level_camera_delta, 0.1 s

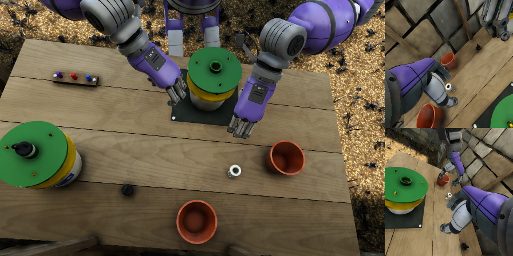R -22 512 305, 0 100 0, 86 0 -51, 48, tips 15 15 124, 21 79 125, 4 78 125, -13 79 122. L 167 551 246, 0 100 0, 33 0 94, 54, tips 15 -12 124, 21 -82 125, 4 -81 125, -12 -82 122. Base. Camera 751, 8 93 36, 100 -9 0

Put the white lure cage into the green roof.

R500500500500500500499t500500500i500500500m500500500r500500500 L513513451499491500500t500500500i500500500m500499500r500500500 B500500500
